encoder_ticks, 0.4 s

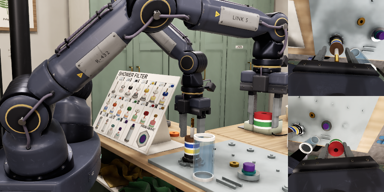R joints -8 51 14 54 -30 83 -27, 608 -116 189, 0 1 -100, 76 -64 -1, 44. L joints -24 39 -4 99 -21 51 71, 458 68 101, 0 0 -100, 58 -81 0, 62. Torso joints 592. Base. Camera 324 -890 365, -1 99 -15, 100 1 0
1959,2633,2210,2668,1705,2989,1746,44,1772,2494,2002,3170,1810,2633,2854,62,592,0,0,2048

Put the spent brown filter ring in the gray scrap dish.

1959,2632,2210,2668,1705,2989,1746,34,1773,2497,2002,3165,1811,2635,2853,22,592,0,0,2048
